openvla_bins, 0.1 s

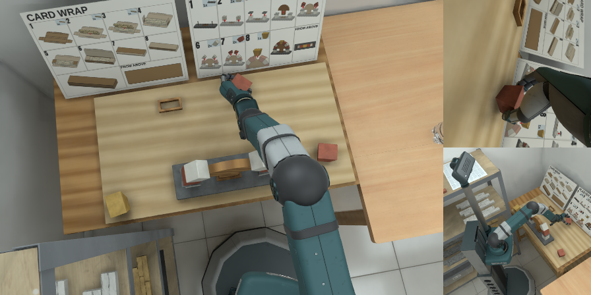R 58 -204 1115, 37 -41 83, -84 -53 11, 51, tips 15 11 125, 21 76 125, 4 78 125. Base. Camera 1087, 1 -22 -98

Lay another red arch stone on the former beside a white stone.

128 128 128 128 128 128 153 128 126 128 128 130 128 128 130 128 128 128 128
